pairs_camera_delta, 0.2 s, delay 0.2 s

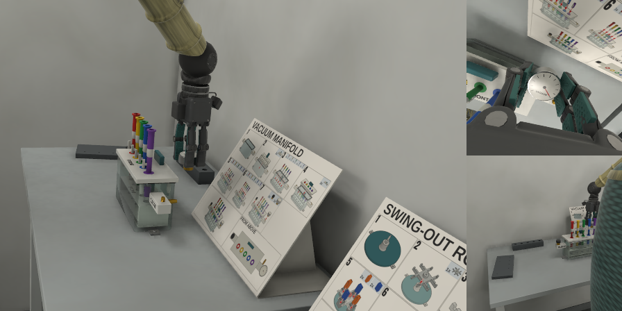R -104 1 1343, -11 95 28, 49 30 -82, 48. Camera 576, 10 -95 -28

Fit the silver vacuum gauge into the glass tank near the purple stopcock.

position x=-31 y=+31 z=-60 rotation rx=-0.5 ry=-0.1 rz=+0.3 grip=-5
